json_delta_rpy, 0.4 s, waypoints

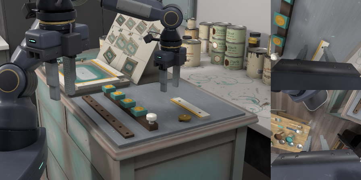R 353 -184 237, 0 0 -100, 50 86 0, 26. L 532 313 79, -1 0 -100, 57 82 0, 52. Base. Camera 587 -814 480, -14 93 -35, 99 14 -1

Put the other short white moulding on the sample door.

{"right": {"position": {"x": -0.3, "y": -0.3, "z": 0.0}, "rotation": {"roll": 0.0, "pitch": 0.1, "yaw": 0.0}}, "left": {"position": {"x": 62.6, "y": -32.7, "z": -5.3}, "rotation": {"roll": -0.2, "pitch": -0.6, "yaw": -18.8}}, "base": {"forward": 0.0, "left": -0.1, "turn_left": 0.0}}
